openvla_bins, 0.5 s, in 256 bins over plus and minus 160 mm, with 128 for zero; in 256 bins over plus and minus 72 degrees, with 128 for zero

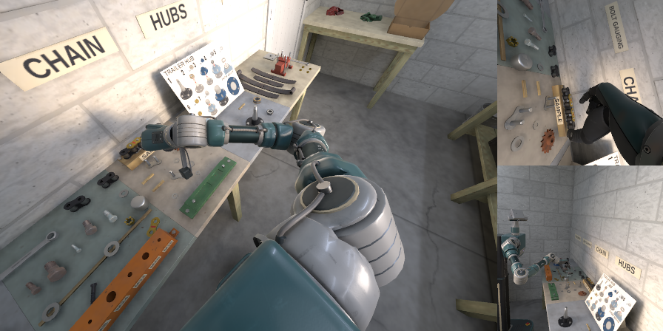R -295 -64 565, -29 -1 96, -96 3 -29, 40, tips 15 9 125, 15 85 126, 6 43 74, -10 41 66, -21 39 60. Base. Camera 637, 0 -55 -84

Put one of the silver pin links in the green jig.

121 178 192 136 146 120 105 128 128 128 128 128 128 128 128 128 128 128 128 128 128 128 128 128 128
